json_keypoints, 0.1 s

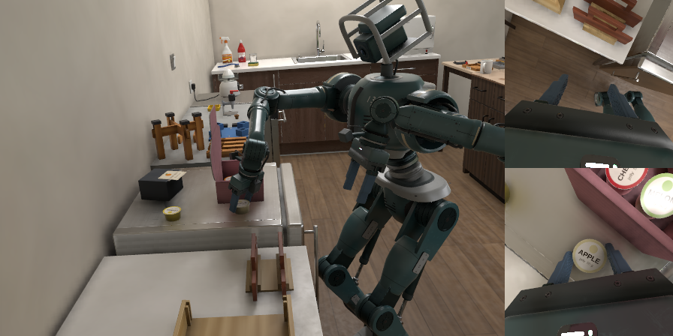R 544 -47 76, 18 -33 -93, -88 -48 0, 60. L 372 328 222, 33 -7 -94, -21 -98 0, 75. Base. Camera 947 1156 671, -33 -88 -35, -92 38 -7
{"right": {"points": [522.8, -7.9, 187.4, 579.4, -28.0, 76.0, 508.9, -66.2, 76.0]}, "left": {"points": [332.3, 335.9, 335.3, 362.0, 281.3, 222.2, 382.0, 374.0, 222.4]}, "base": [0.0, 0.0, 0.000]}

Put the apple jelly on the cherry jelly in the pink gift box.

{"right": {"points": [522.6, -8.0, 187.7, 576.9, -29.3, 76.4, 511.3, -64.9, 76.2]}, "left": {"points": [332.6, 335.8, 335.3, 362.3, 281.2, 222.2, 382.2, 374.0, 222.4]}, "base": [0.0, 0.1, 0.000]}
